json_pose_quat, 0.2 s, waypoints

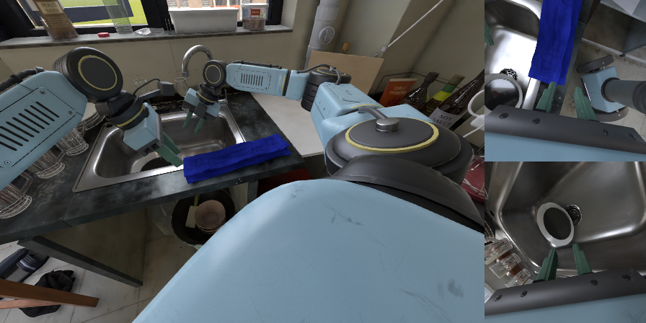R 521 -365 758, 37 39 -84, -68 -50 -53, 30. L 382 -209 818, -22 -30 -93, -85 52 3, 36. Camera 69 -65 1106, 42 -56 -71, -80 -60 0
{"right": {"position": [0.521, -0.365, 0.758], "rotation": [0.269, -0.863, 0.420, -0.085], "gripper": 0.030}, "left": {"position": [0.382, -0.209, 0.818], "rotation": [0.174, 0.481, -0.855, 0.080], "gripper": 0.036}}

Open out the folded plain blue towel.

{"right": {"position": [0.475, -0.389, 0.780], "rotation": [0.231, -0.828, 0.508, -0.064]}, "left": {"position": [0.384, -0.226, 0.797], "rotation": [0.190, 0.477, -0.855, 0.079]}}
